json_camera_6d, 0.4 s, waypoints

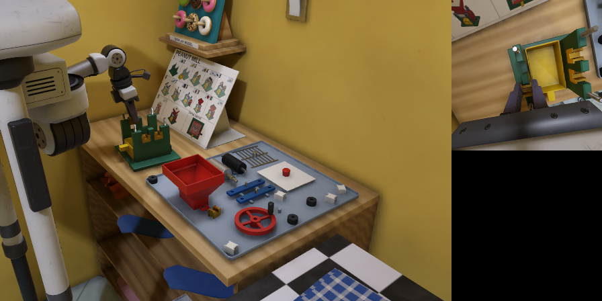R -318 -115 1465, 18 83 54, 51 39 -77, 21. Base. Camera 693, 1 -89 -46
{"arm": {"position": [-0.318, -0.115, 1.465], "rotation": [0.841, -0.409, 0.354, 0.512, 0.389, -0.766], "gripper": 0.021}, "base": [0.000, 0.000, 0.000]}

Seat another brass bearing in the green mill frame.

{"arm": {"position": [-0.318, -0.096, 1.475], "rotation": [0.838, -0.410, 0.360, 0.519, 0.398, -0.756], "gripper": 0.000}, "base": [0.000, 0.000, 0.000]}
